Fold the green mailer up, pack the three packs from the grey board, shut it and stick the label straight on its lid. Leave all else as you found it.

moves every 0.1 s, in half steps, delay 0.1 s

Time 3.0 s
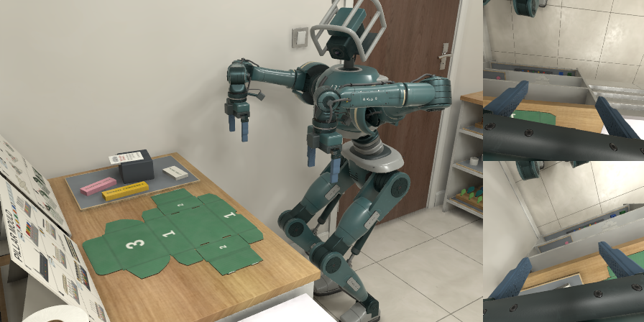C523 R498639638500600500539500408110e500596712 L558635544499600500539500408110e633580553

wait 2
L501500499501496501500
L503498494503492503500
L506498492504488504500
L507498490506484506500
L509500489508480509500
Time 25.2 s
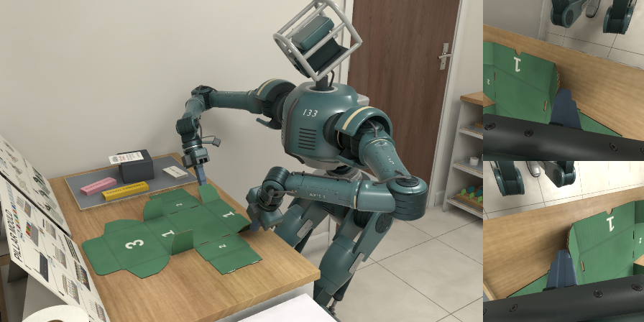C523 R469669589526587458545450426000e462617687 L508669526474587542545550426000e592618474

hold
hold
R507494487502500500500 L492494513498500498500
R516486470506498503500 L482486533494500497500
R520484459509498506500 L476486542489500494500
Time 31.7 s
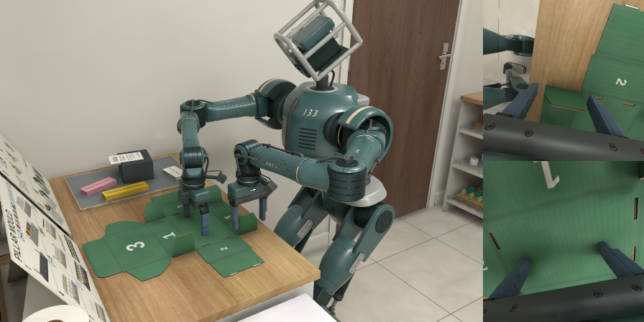C523 R467675542499600499553500415110e459613617 L505668532500600499415500448080e560610480

L487500492
L478498486
L474492485
L476484485
L469476482
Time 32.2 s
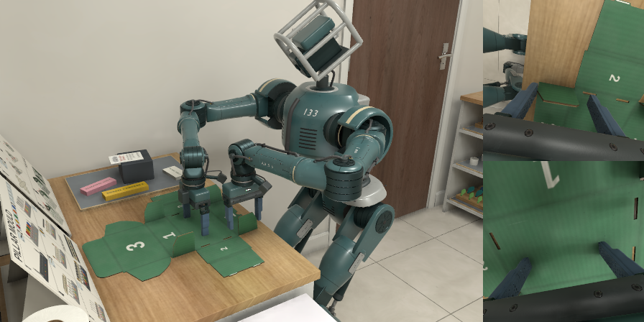C523 R467675542499600499553500415110e459613617 L501666530501600500415501448082e558610481

L464474477
L462478476
L460482476e491482506
L458490474
L459496472
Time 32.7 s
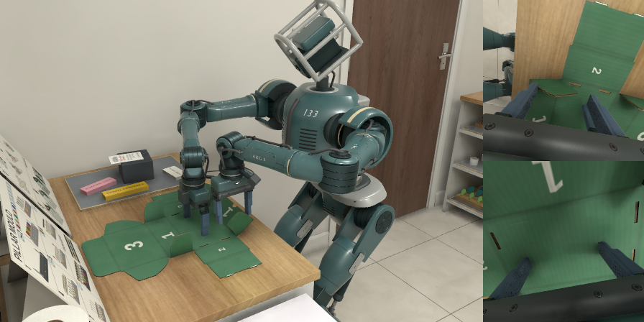C523 R466675542499600499553500415109e459613617 L493660526501600501415502448081e555607483

L457504471
L457512471
L458522474
L462528475
L477526483
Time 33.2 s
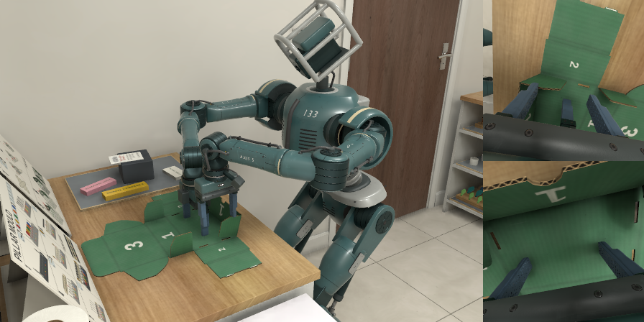C523 R466675542499600499553500415109e459613617 L483658520501600501415502448080e550606485

L493520493
L504504501
L507486503
L502468498
L491462492500500502530
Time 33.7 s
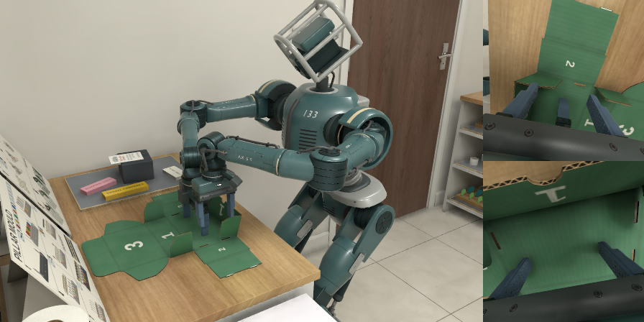C523 R466675542499600499553500415109e459613617 L483657519501600500415501448080e549606486

L473474483
L454492473e477490516
L442506465e463498524
L436514461e458504529
L445520469
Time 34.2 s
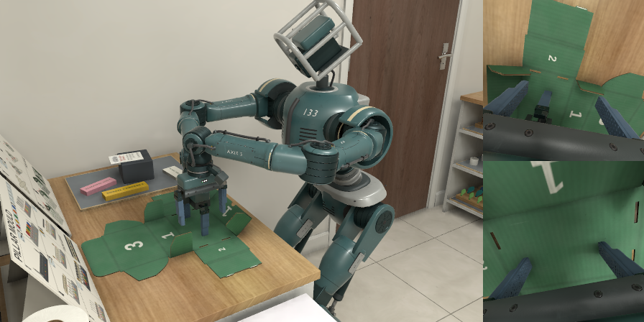C523 R466675542499600499553500415109e459613617 L472652512500600500415500448110e545603489

L460518476
L478512488
hold
hold
L498502498
L496506497
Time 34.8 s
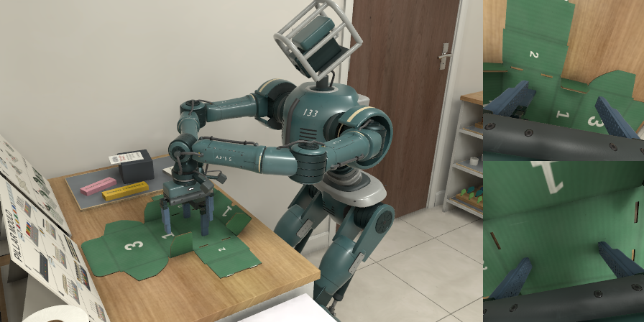C523 R466675542499600499553500415109e459613617 L466655509500600500415500448110e539605494

L493528497
L490552498
L492560499500502500500
L498556500500506500500
L509534506
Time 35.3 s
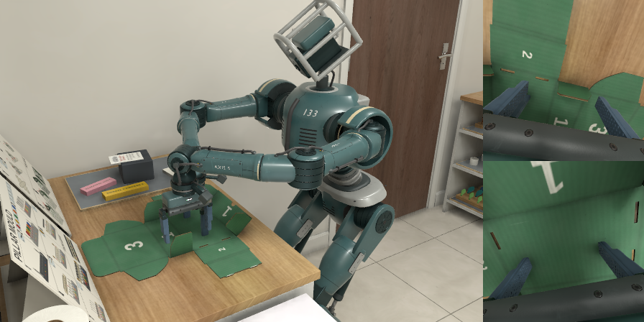C523 R466675542499600499553500415109e459613617 L464664508500600500414500448110e538610494

L519510510
Re499516504 L521492510e515488487
L522486514
L528480515
L533476518
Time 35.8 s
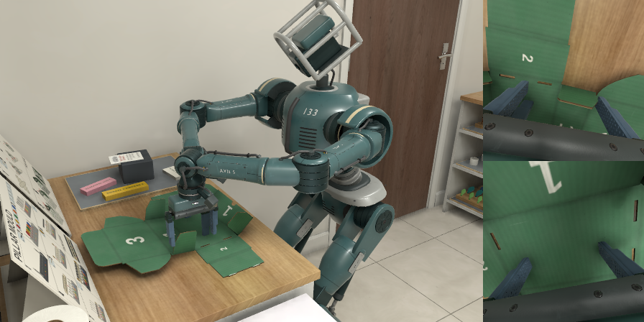C523 R467675542500600499553500415109e459613617 L468665510498600499414498450110e541610491

L537476521506500491500
L536482523509500483500
L537486521513500476500
L537490521515502472500
L539498522513500476500
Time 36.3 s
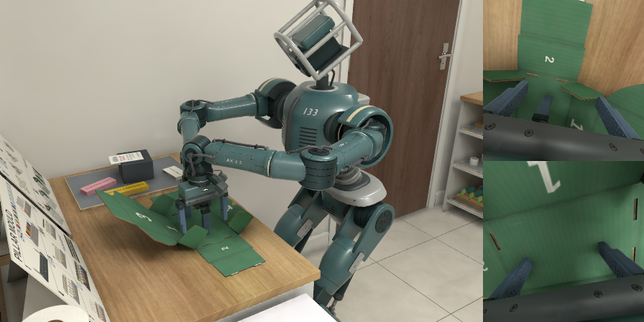C523 R467675542500600499554500416109e459613617 L476657515505600503414506450110e544607489

L539506522510500481500
L537516519506500489500e514502490
L534522517503500494500
L526524511501500496500
L517524507501500496500
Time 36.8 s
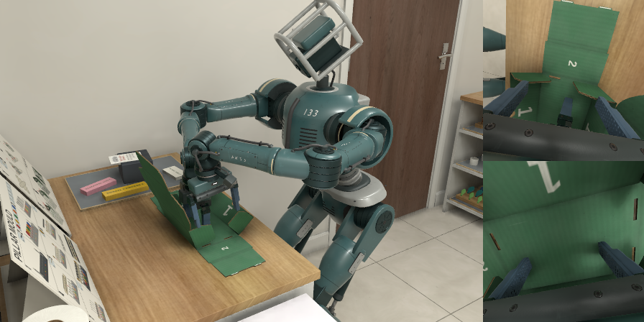C523 R467675542499600499554500416109e459613617 L484656520512599507414514450110e547606487

L521522508
L526522511
L522524510500500498500
L513526505497498504500
L510524502
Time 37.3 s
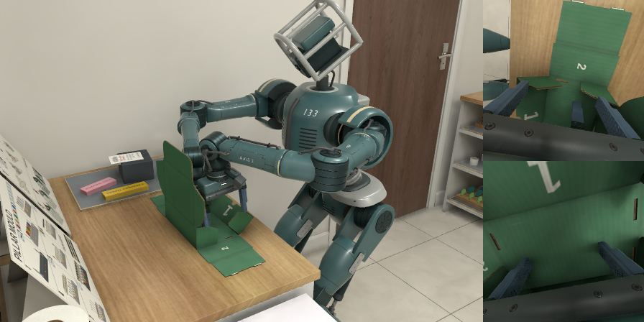C523 R467675542500600499554500416109e459613617 L489658523508600505414510450110e550607485

L499522496504500491485
L489522492
L486522489503500493471
L488526490503500496500
L489530492498500502473
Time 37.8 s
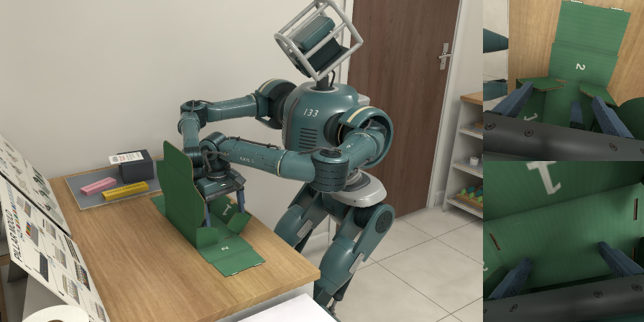C523 R467675542499600499554500416109e459613617 L488658522510599506414511451092e550607486

L489532492495498507500
L489532492494498511478
L489532494492500513500
L491532494491500515483
L493530497494500511500
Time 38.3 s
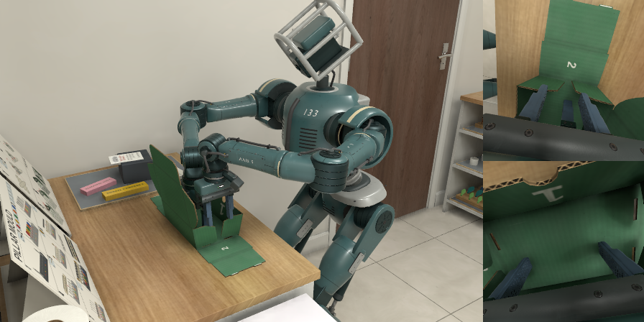C523 R467675542499600499554500416109e459613617 L485659520503600502413504450050e550607485

L496526497495500505492
hold
hold
hold
R499512504 L502520500503498494500
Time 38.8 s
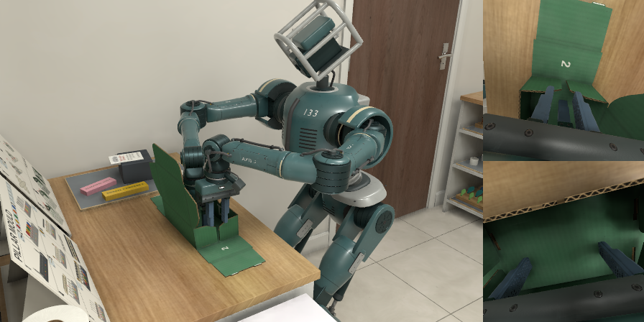C523 R467675542499600499554500416109e459613617 L483660519497600498413496450032e551607485

R499492508502502498460 L504520501506500491500
R496462520502502498460 L504520501506500489500
R491432525500500500460 L504520501506500489500
R492416529 L502520500
R493412537500500500500
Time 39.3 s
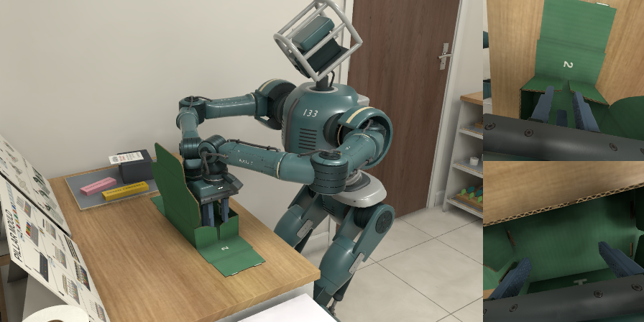C523 R466667546500600500553500415110e458609620 L484660520503600502413503450032e550608485

R479434555500500500460e487458559
R464462575500500498460e483474578 L500520500501500496500
R451486586500500498460
R445500587502500498460
R443510587502500500460
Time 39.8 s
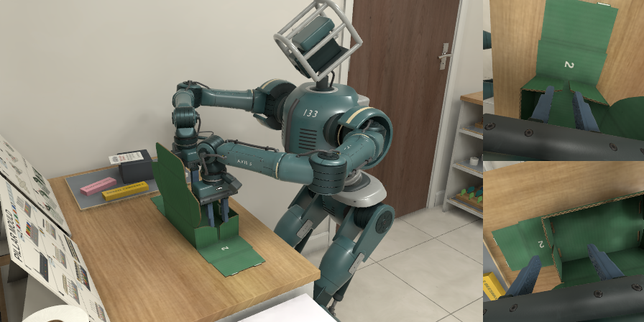C523 R459652563500600499553499415071e454601638 L484660520504600503413505450032e549608486

R443516585500500500460
R444526583500500498460
R444536581502500498460
R445550575502500500464
R449558568
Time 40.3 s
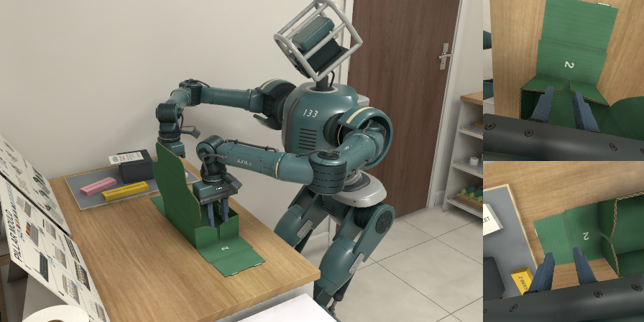C523 R444657586500600500553499415026e453605661 L484660520504600503413505450032e549608486

R457552553
R468540539
R484522519
R493508505
R498502500
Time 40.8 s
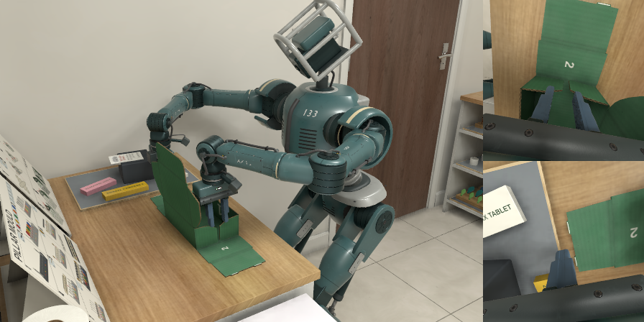C523 R434668599500600500553500416000e455611671 L484660520504600503413505450032e549608486

hold
hold
hold
R498502498
R496504497
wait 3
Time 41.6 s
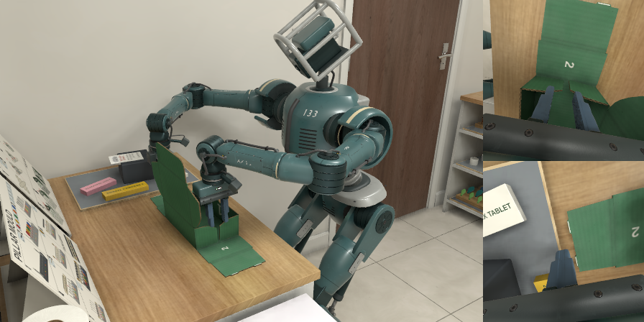C523 R434668599500600500553500415000e455611671 L484660520504600503413505450032e549608486

R503514494e499498496
R506526491e498500491
R501530492
R501530496
R498524498
